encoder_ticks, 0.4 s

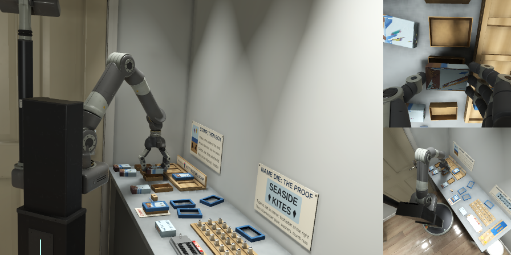R joints 15 30 2 108 -15 48 26, 572 -120 71, 1 -1 -100, 65 -76 2, 86, tips 0 -56 176, 30 53 178, 0 53 178, -30 53 178. Torso joints 773. Base. Camera -1189 -888 658, 94 30 -18, 32 -94 7
2213,2392,2072,3272,1875,2597,2347,86,0,-56,176,30,53,178,0,53,178,-30,53,178,773,0,0,2048

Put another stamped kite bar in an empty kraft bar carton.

2212,2406,2076,3272,1882,2575,2351,71,0,-48,176,30,49,178,0,49,178,-30,48,178,773,0,0,2048
